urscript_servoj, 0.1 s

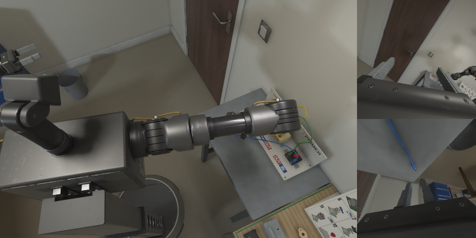R joints 23 98 -90 108 5 12 40, 279 -532 95, 44 39 -81, -78 61 -13, 26. L joints 44 51 -10 121 -53 9 -78, 535 207 518, 46 -88 -8, -83 -46 31, 110. Torso joints 902. Base. Camera -223 -325 1186, 46 -1 -89, -14 -99 -7
servoj([0.3930, 1.7083, -1.5694, 1.8927, 0.0954, 0.2143, 0.7049]) # right
rq_move(196) # right
servoj([0.7750, 0.8851, -0.1805, 2.1148, -0.9319, 0.1620, -1.3533]) # left
rq_move(0) # left
set_torso([0.902])
set_base([0.000, 0.000, 0.0000])

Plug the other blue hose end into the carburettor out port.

servoj([0.4040, 1.6119, -1.5344, 1.7484, 0.0202, 0.3493, 0.7774]) # right
servoj([0.7723, 0.8867, -0.1781, 2.1160, -0.9305, 0.1638, -1.3534]) # left
set_base([0.000, 0.000, -0.0001])
